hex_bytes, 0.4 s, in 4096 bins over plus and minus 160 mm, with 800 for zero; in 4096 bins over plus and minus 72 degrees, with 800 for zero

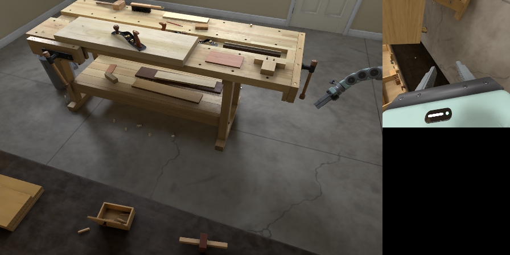R 869 1251 1387, -70 68 -21, 58 72 39, 60. Base. Camera 1993, 0 73 69, 100 0 0

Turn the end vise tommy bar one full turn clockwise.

ABDAA46BC93A882C4573B800800800
